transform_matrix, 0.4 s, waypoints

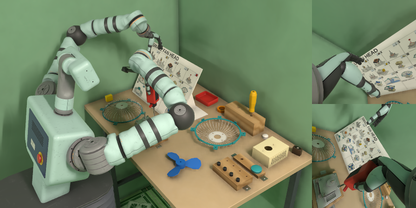R 492 24 244, -1 0 -100, 88 47 -1, 36, tips 13 14 105, 19 62 105, 6 62 104. L 630 219 313, 0 0 -100, -94 -34 0, 81, tips 13 10 103, 18 -89 104, 3 -90 105. Base. Camera -168 -1111 1006, 43 73 -54, 84 -54 -5
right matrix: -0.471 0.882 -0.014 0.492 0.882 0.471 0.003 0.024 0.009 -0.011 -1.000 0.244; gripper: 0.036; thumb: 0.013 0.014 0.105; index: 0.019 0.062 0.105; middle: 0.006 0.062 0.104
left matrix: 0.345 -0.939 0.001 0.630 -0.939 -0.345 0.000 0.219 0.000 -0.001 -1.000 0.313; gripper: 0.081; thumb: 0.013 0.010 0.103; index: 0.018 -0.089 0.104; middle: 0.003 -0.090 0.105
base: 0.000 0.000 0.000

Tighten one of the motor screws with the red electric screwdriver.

right matrix: -0.471 0.882 -0.018 0.494 0.882 0.471 0.001 0.025 0.009 -0.015 -1.000 0.239; gripper: 0.021; thumb: 0.016 0.046 0.095; index: 0.018 0.048 0.102; middle: 0.005 0.047 0.099
left matrix: 0.345 -0.939 0.000 0.631 -0.939 -0.345 0.000 0.219 0.000 0.000 -1.000 0.312
